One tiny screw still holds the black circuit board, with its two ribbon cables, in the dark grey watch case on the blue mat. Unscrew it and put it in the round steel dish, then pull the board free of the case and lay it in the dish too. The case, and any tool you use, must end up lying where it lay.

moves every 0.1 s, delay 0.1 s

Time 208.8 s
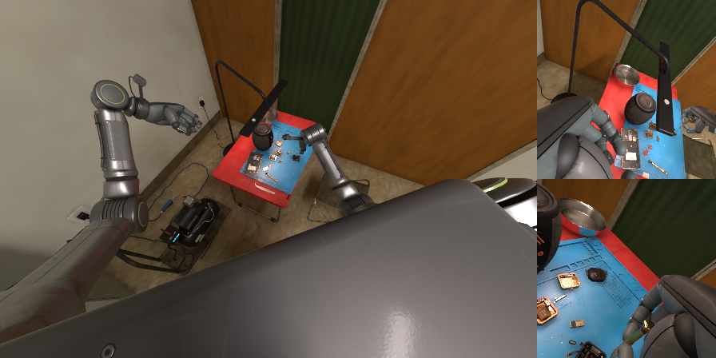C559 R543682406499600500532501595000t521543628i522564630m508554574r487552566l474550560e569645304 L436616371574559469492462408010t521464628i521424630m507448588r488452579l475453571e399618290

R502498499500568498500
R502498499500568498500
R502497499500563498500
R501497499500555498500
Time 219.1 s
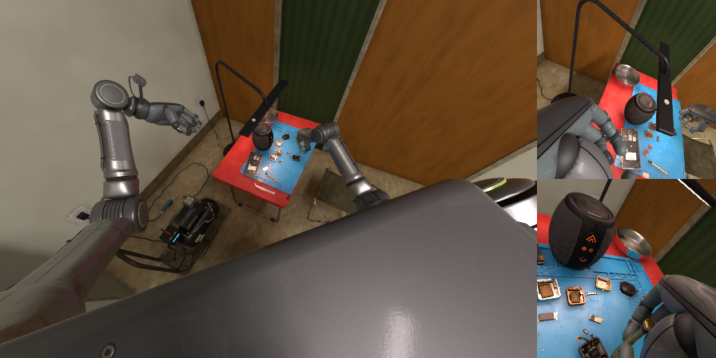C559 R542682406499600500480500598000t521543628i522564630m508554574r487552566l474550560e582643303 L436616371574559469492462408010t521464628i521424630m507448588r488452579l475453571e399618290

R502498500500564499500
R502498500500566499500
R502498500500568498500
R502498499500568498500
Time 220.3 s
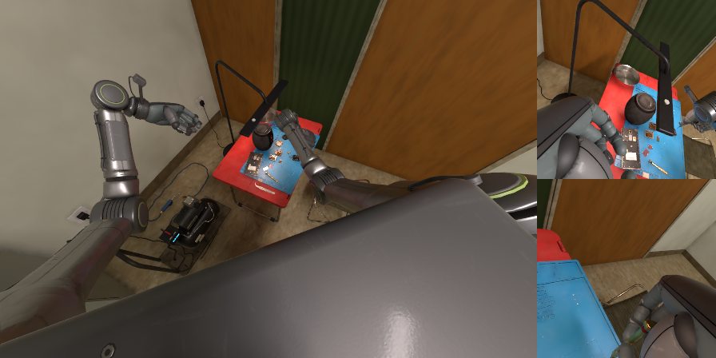C559 R545682406500600501600500509000t521543628i522564630m508554574r487552566l474550560e551634323 L436616370574559469492462408010t521464628i521424630m507448588r488452579l475453571e399618289

Rt501505498i501496498
hold
R500500499
R499502500i501495497
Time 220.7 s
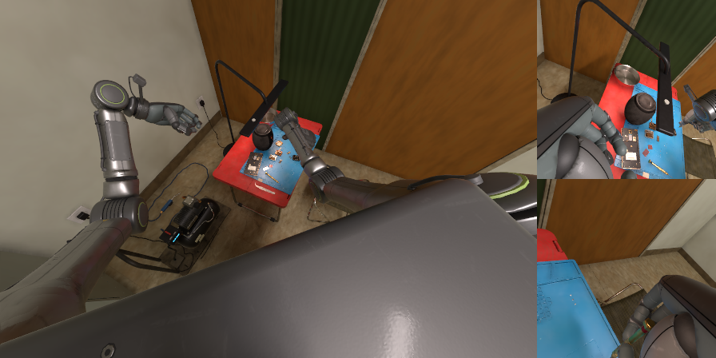C559 R545682406500600500600500508000t521543628i522565630m508554574r487552566l474550560e550634324 L436616370574559469492462408010t521464628i521424630m507448588r488452579l475453571e399618290

R499504501
R498506502
R499506502
R499505501
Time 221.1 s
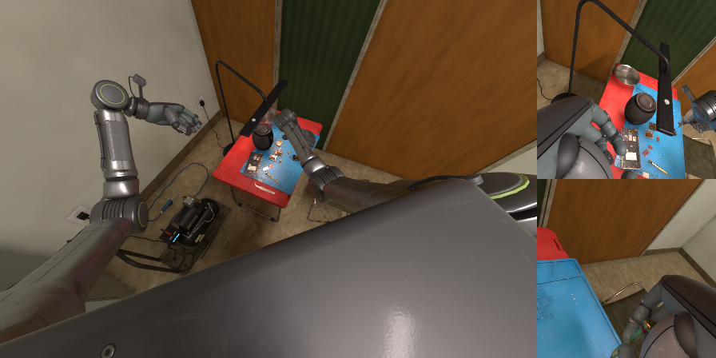C559 R544684406500600500600500508000t521543628i522565630m508554574r487552566l474550560e550633324 L436616370574559469492462408010t521464628i521424630m507448588r488452579l475453571e399618290

hold
R500501499
hold
hold
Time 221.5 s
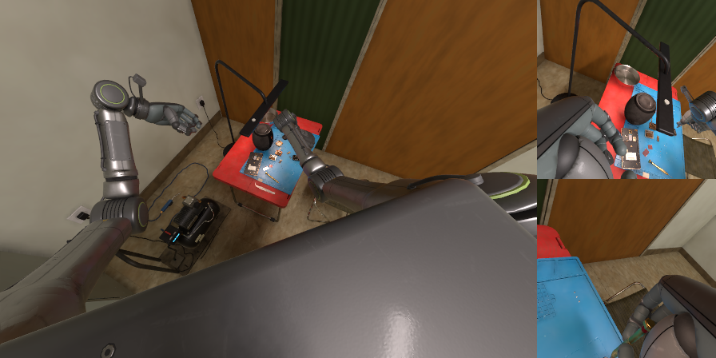C559 R544685407500600500600500508000t521543628i522565630m508554574r487552566l474550560e550633324 L436616370574559469492462408010t521464628i521424630m507448588r488452579l475453571e399618290

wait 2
R500500499
R500501499
hold
R500501499
R500501499
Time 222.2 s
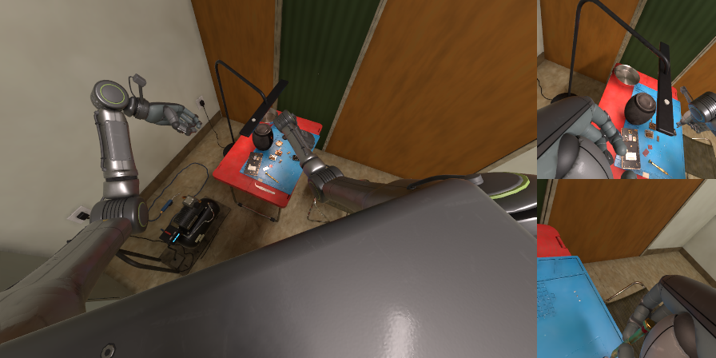C559 R544686407500600500600500508000t521543628i522565630m508554574r487552566l474550560e549634324 L436616370574559469492462408010t521464628i521424630m507448588r488452579l475453571e399618290

hold
R500501499
R500501499
R500502499
hold
R500499499t501506497i501494497
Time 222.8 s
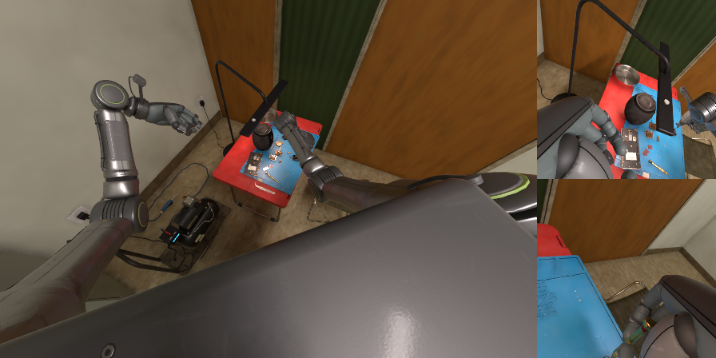C559 R544686407500600501600500508000t521543628i522565630m508554574r487552566l474550560e549634324 L436616370574559469492462408010t521464628i521424630m507448588r488452579l475453571e399618290

Rt501507497i501493497
hold
hold
hold
hold
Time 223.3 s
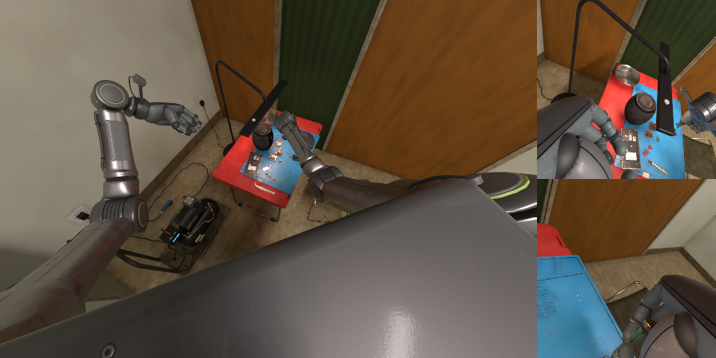C559 R544686407500600500600500508000t521543628i522565630m508554574r487552566l474550560e549634324 L436616370574559469492462408010t521464628i521424630m507448588r488452579l475453571e399618290

R500499499500498500500
R500500500500489500500
R500500500500479500500
R499500500500470500500
R499501501500466500500t501508497i502492496
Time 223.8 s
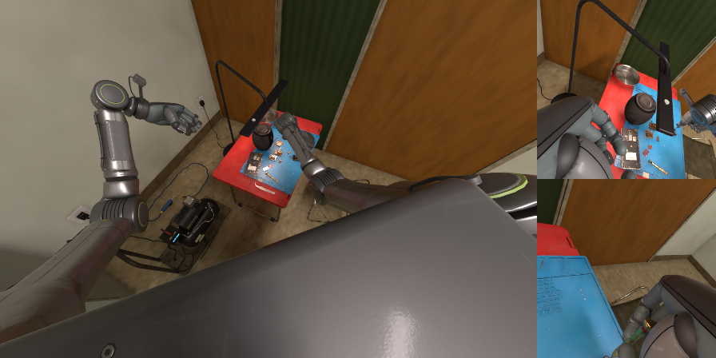C559 R544686407500600500597500524000t521543628i522565630m508554574r487552566l474550560e551636320 L436616370574559469492462408010t521464628i521424630m507448588r488452579l475453571e399618290

R499501501501464500500t501509496i502491495
R499501501501463500500t501510495i502490494
R499500500501463500500
R499500500500463500500
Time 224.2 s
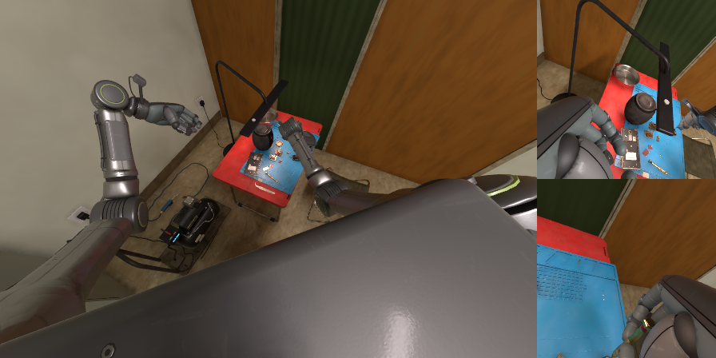C559 R544686408500600500581500559000t521543627i523565630m508554574r487552566l474550560e556642312 L436616371574559469492462408010t521464628i521424630m507448588r488452579l475453571e399618290

R498501500500463500500
R498501500501463500500
R498501500501463500500
R499501499501463500500
